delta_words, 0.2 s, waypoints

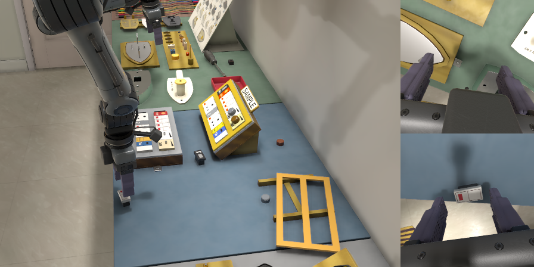R -190 727 907, -1 100 0, 40 0 -92, 62. L -174 638 1701, 6 99 16, 35 12 -93, 94. Base. Camera 789, 0 54 84, 100 0 0

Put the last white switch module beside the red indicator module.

R right 1 tipaway 0 L right 0 B500500500
